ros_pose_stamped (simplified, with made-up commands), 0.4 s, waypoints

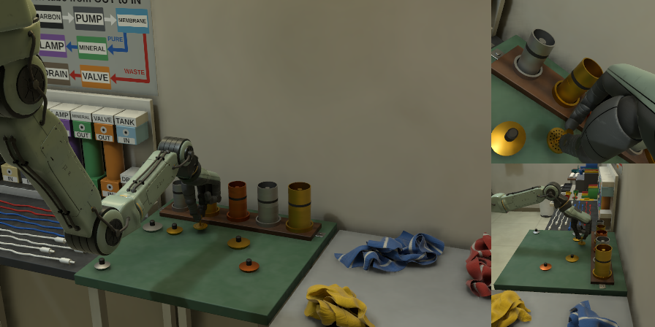R 716 183 55, 4 1 -100, 97 25 4, 0, tips 20 43 148, 22 68 150, 8 52 86, -13 48 76. Base. Camera -595 -1107 895, 71 61 -36, 64 -77 -4
pose: {position: {x: 0.7162, y: 0.1826, z: 0.0545}, orientation: {x: 0.613, y: 0.790, z: 0.016, w: 0.013}}
gripper: {position: 0.0000}
thumb: {thumb_x: 0.0198, thumb_y: 0.0425, thumb_z: 0.1480}
index: {index_x: 0.0217, index_y: 0.0681, index_z: 0.1498}
middle: {middle_x: 0.0083, middle_y: 0.0518, middle_z: 0.0860}
ring: {ring_x: -0.0133, ring_y: 0.0484, ring_z: 0.0762}
base: {forward: 0.0000, left: 0.0000, turn_left: 0.000}

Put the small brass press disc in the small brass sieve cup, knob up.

pose: {position: {x: 0.7299, y: 0.1891, z: 0.1299}, orientation: {x: 0.613, y: 0.790, z: 0.016, w: 0.013}}
gripper: {position: 0.0001}
thumb: {thumb_x: 0.0214, thumb_y: 0.0534, thumb_z: 0.1446}
index: {index_x: 0.0236, index_y: 0.0574, index_z: 0.1460}
middle: {middle_x: 0.0083, middle_y: 0.0522, middle_z: 0.0796}
ring: {ring_x: -0.0133, ring_y: 0.0490, ring_z: 0.0713}
base: {forward: 0.0001, left: 0.0000, turn_left: 0.000}
